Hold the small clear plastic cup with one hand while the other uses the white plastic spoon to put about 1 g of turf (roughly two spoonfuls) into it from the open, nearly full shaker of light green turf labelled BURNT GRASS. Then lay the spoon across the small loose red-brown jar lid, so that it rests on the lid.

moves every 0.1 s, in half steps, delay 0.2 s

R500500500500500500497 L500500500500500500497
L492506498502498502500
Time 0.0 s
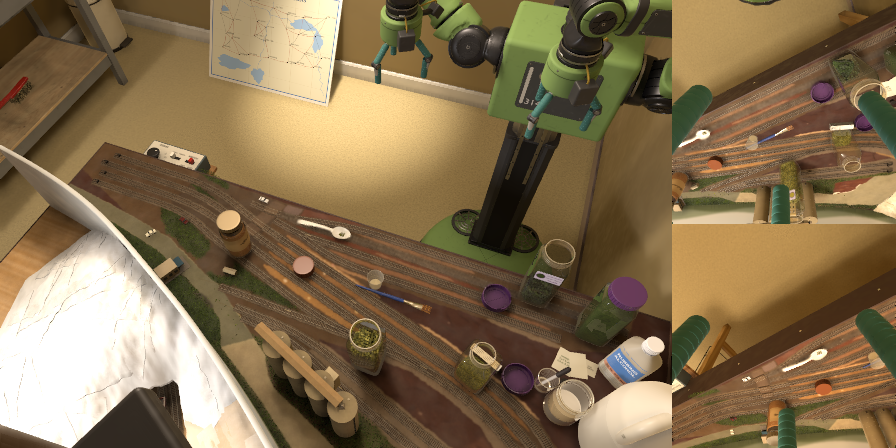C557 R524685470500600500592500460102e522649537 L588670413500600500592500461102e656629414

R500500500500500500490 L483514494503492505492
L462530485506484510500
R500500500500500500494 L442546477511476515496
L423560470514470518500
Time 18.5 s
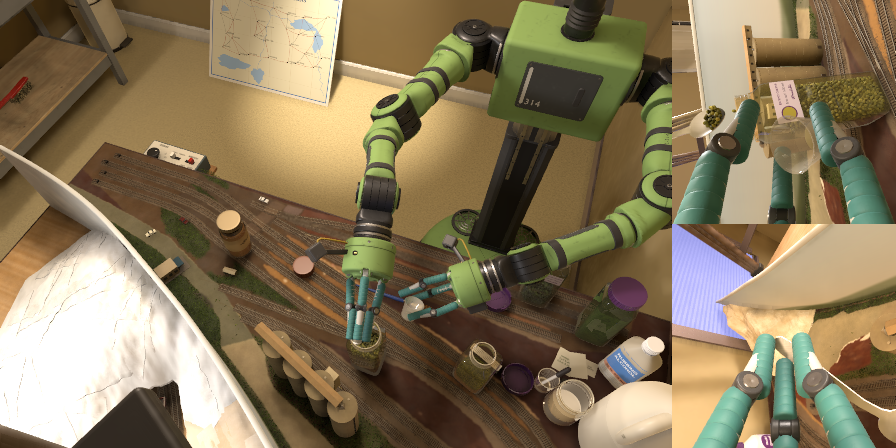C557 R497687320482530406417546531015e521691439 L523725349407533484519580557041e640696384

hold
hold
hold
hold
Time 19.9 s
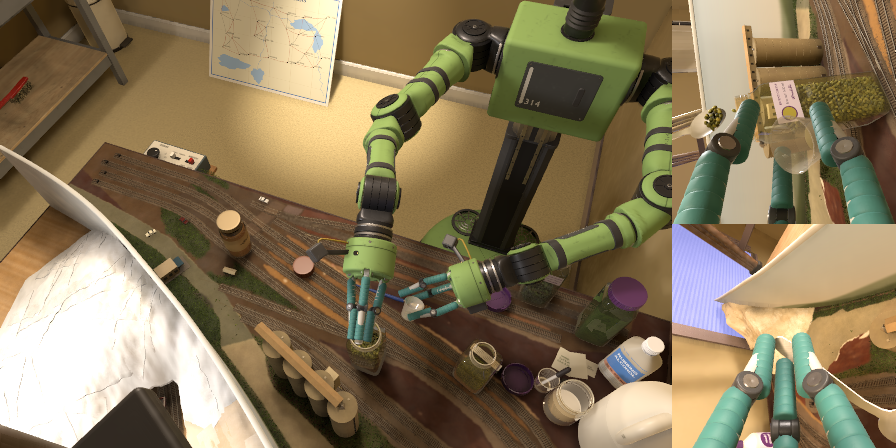C557 R499687320484532407417546531015e521691439 L523725349407533484519580557041e640696384

R574522510523480499500
R574518517517478498500
R570512526504480499500
R566504535494480499500
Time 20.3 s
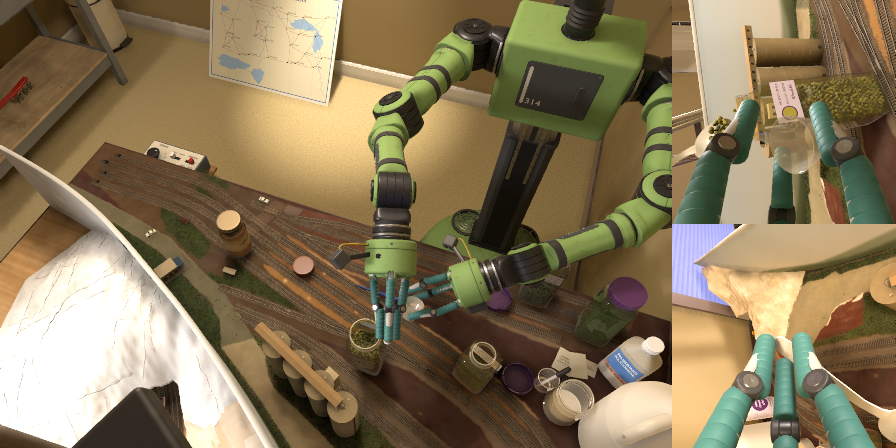C557 R511691322493545411414543528015e522688438 L523725349407533484519580557041e640696384

R560502542484482498500
R554498543478484499500
R537500543472488498500
R519498543464494498500
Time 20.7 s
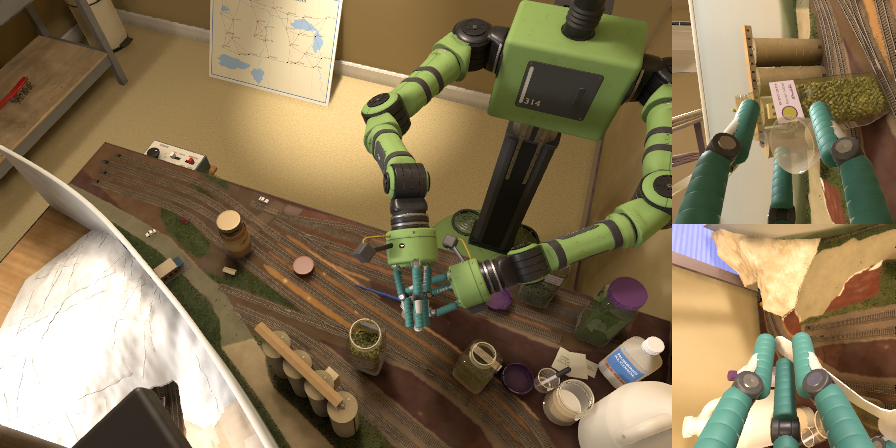C557 R523692328504541409411544516015e516694443 L523725349407533484519580557041e640696384

R504498544458496497500
R498498545454498496500
R496498546454498496500
R497498549454500496500
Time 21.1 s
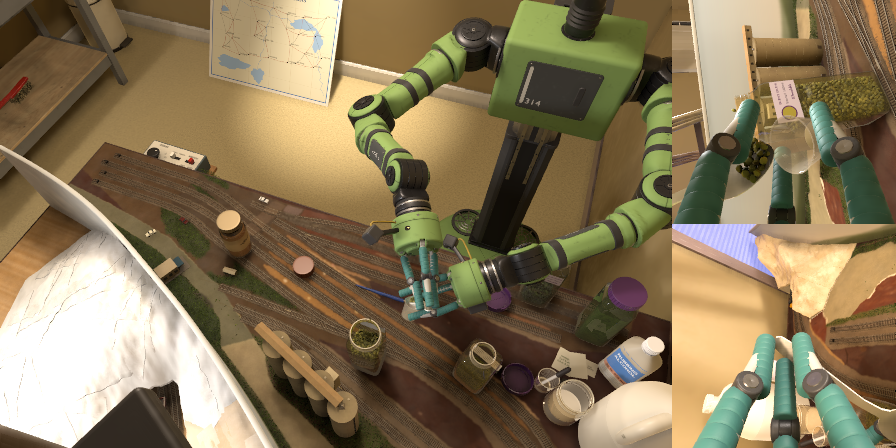C557 R526692336508520402412547502015e508704454 L523725349407533484519580557041e640696384

R499498549454500496500
R497500549453500498500
R497502549453500498500
R495504548453500498500
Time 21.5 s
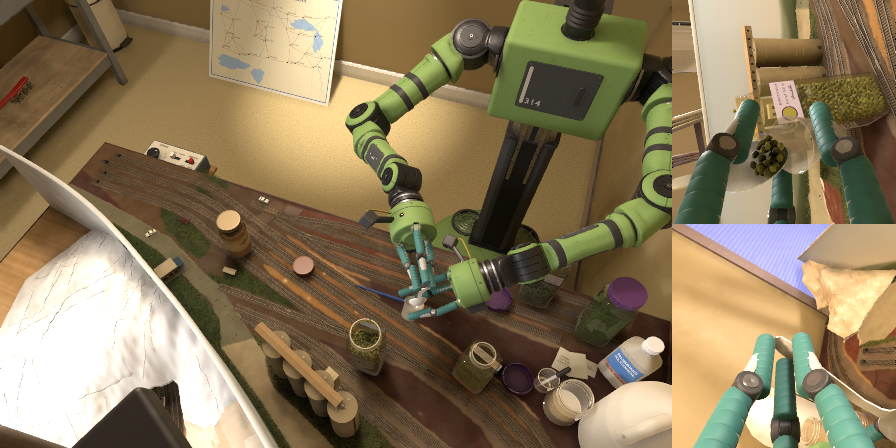C557 R526691345509491401413548488015e507719464 L523725349407533484519580557041e640696384

R495506548454500496500
R494508546454500496500
R496510538462500496500
R496510528470502497500
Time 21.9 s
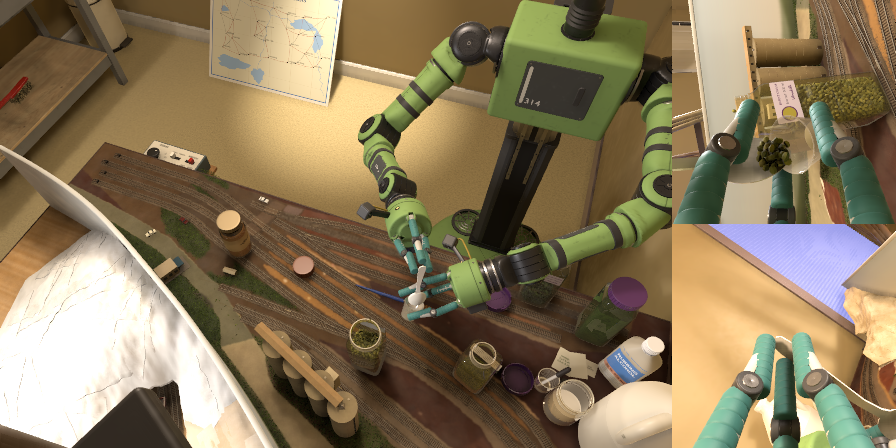C557 R525692354509463407414544475015e514737471 L523725349407533484519580557041e640696384

R497506514482502498500
hold
R500500500
hold
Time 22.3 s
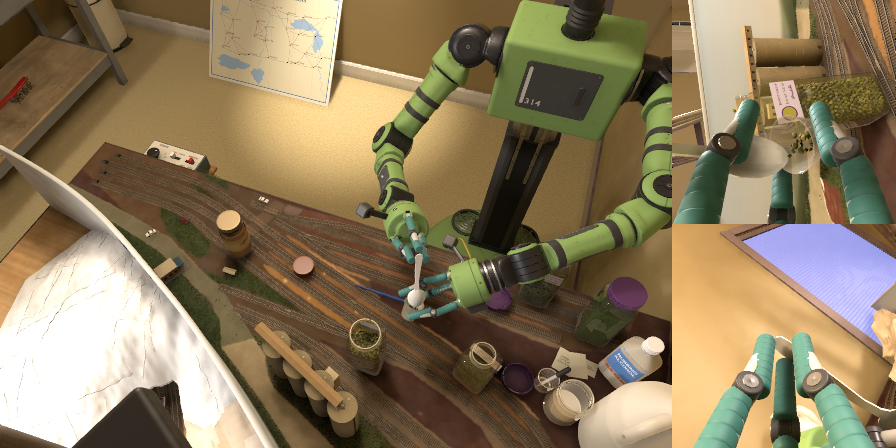C557 R525693359508448415414540468015e523747473 L523725349407533484519580557041e640696384

hold
hold
hold
hold
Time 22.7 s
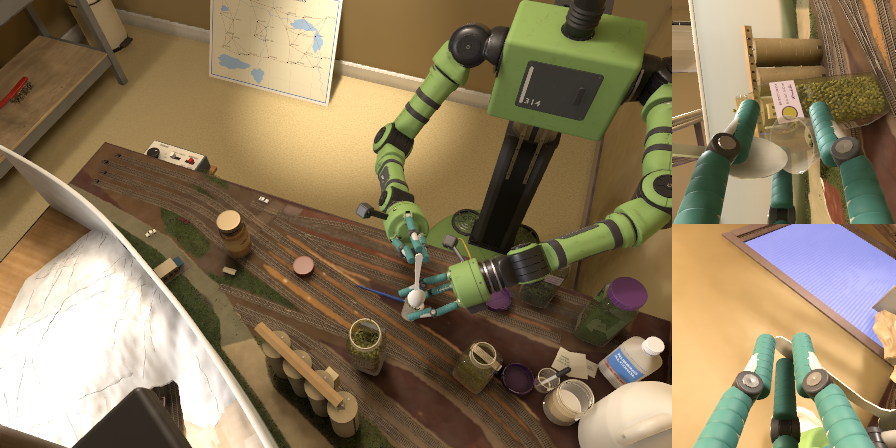C557 R525693359507448415414540468015e524747473 L523725349407533484519580557041e640696384

R502484492510500500500
R500468482520500502500
R493456466532502503500
R485460449538506503500
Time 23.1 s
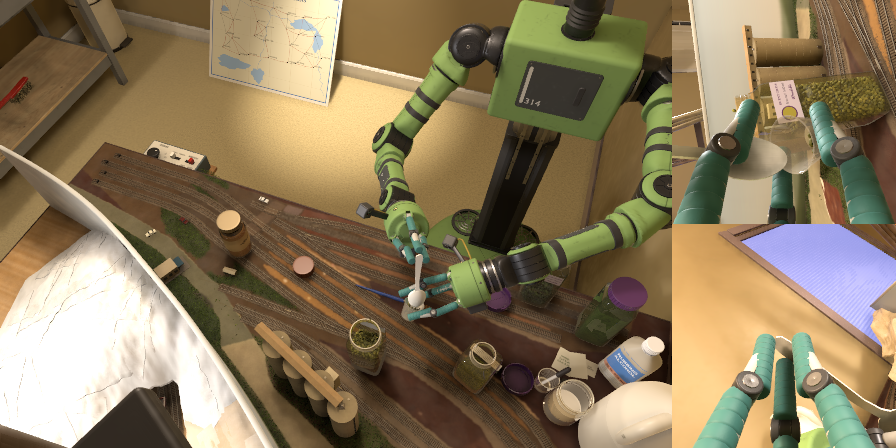C557 R525692358507450414414541469015e523746472 L523725349407533484519580557041e640696384

R471470436543508499500e442402458
R461480426545512500500
R456486422547512500500
R454486424545514500500
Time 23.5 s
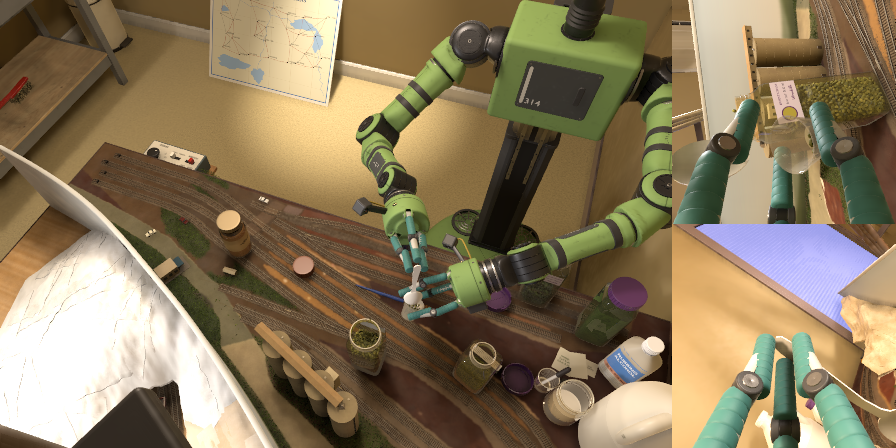C557 R522685348505471404413546482015e513733467 L523725349407533484519580557041e640696384

R451490427543514499500
R449496433537514498500
R448504441531514497500
R445512445528514496500
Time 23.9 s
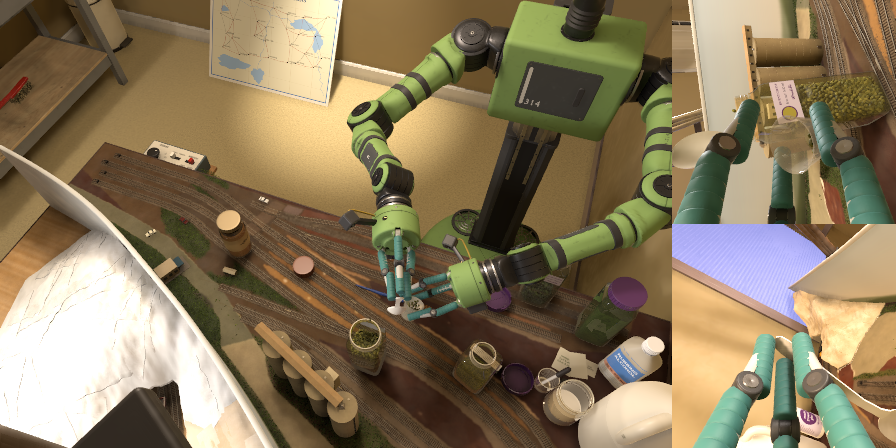C557 R513683334497498400412548502015e508712457 L523725349407533484519580557041e640696384

R442518446526514496500
R444520448524512495500
R452528456521512497500
R462540467517510496500
